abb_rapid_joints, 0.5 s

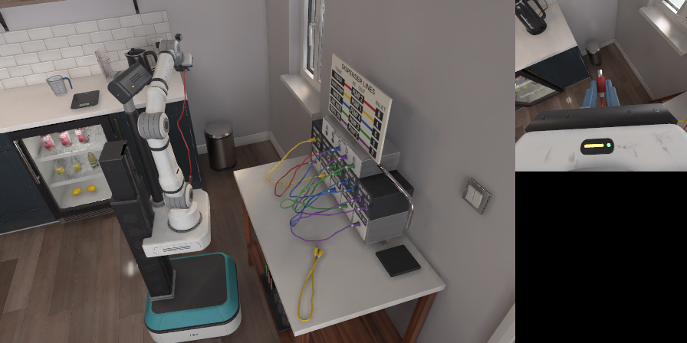R joints -78 -13 83 0 63 1, 150 433 1322, 15 71 -69, 98 -21 -1, 15. Torso joints 347. Base. Camera 333 -1244 1997, 6 78 -63, 99 -12 -6
MoveAbsJ [-78.1,-13.2,83.4,0.2,63.3,0.7], vmax, fine, tool0;
g_MoveTo 14.7;
Set_torso [346.5];
Set_base [0.0,0.0,0.0];

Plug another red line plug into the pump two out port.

MoveAbsJ [-75.2,-7.9,61.7,0.4,68.4,0.8], vmax, fine, tool0;
g_MoveTo 0.0;
Set_base [-0.1,0.0,0.0];
